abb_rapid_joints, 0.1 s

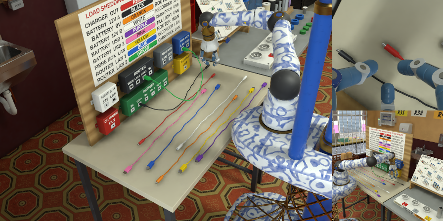R joints 69 71 83 88 98 -87 100, 534 -275 95, 2 -20 -98, -13 97 -20, 28, tips 0 -22 147, 19 11 146, -19 11 147. Torso joints 558. Base. Camera -273 1089 975, 52 -61 -60, -80 -60 -8
MoveAbsJ [68.6,71.2,83.0,87.6,97.7,-86.8,100.0], vmax, fine, tool0;
g_MoveTo 28.1;
Set_thumb [0.0,-21.9,146.6];
Set_index [19.1,11.4,146.3];
Set_middle [-19.0,11.1,146.6];
Set_torso [557.6];
Set_base [0.0,0.0,0.0];

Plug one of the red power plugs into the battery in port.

MoveAbsJ [66.9,73.8,80.9,84.2,97.4,-84.7,104.5], vmax, fine, tool0;
g_MoveTo 28.6;
Set_thumb [0.0,-22.3,146.5];
Set_index [19.2,11.6,146.1];
Set_middle [-19.0,11.1,146.7];
